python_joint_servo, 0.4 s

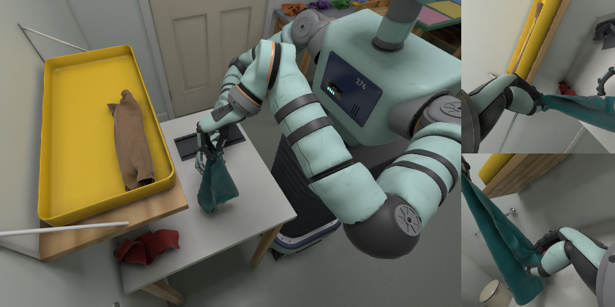R joints 37 42 -45 113 28 -28 117, 497 -3 151, 6 96 -27, 100 -7 0, 32, tips 13 17 104, 18 61 106, 3 62 105. L joints 93 41 -52 109 103 -136 111, 519 62 323, 13 24 -96, -98 18 -9, 0, tips 11 -35 104, 19 -39 105, 4 -41 106. Torso joints 227. Base. Camera 613 335 709, -26 -53 -80, -91 41 3
right.servo_j([0.642, 0.728, -0.783, 1.977, 0.481, -0.489, 2.042])
right.gripper.move(0.032)
right.move_thumb(0.013, 0.017, 0.104)
right.move_index(0.018, 0.061, 0.106)
right.move_middle(0.003, 0.062, 0.105)
left.servo_j([1.624, 0.713, -0.914, 1.898, 1.794, -2.372, 1.929])
left.gripper.move(0.000)
left.move_thumb(0.011, -0.035, 0.104)
left.move_index(0.019, -0.039, 0.105)
left.move_middle(0.004, -0.041, 0.106)
torso.move(0.227)
base.move(0.000, 0.000, 0.000)

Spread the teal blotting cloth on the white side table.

right.servo_j([0.649, 0.665, -0.787, 1.950, 0.460, -0.521, 2.039])
right.move_thumb(0.012, 0.017, 0.104)
right.move_middle(0.003, 0.063, 0.106)
left.move_thumb(0.015, -0.054, 0.096)
left.move_index(0.015, -0.027, 0.098)
left.move_middle(0.004, -0.032, 0.101)
